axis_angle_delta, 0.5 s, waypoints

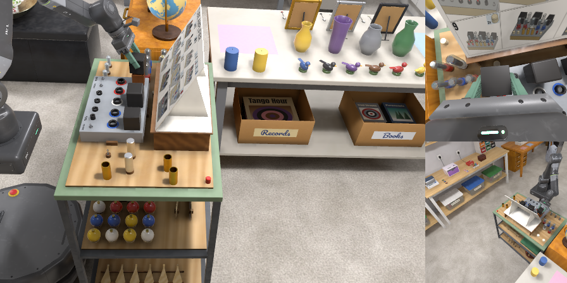R 532 279 167, 50 -6 -87, -10 -99 0, 56. Base. Camera 713 -1134 1068, 7 73 -68, 100 -3 7

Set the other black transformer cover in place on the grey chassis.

position: 0.0 0.0 0.3; rotation: 0.06 -0.03 1.00 6.1; gripper: 4.2
base: 0.0 0.0 0.0
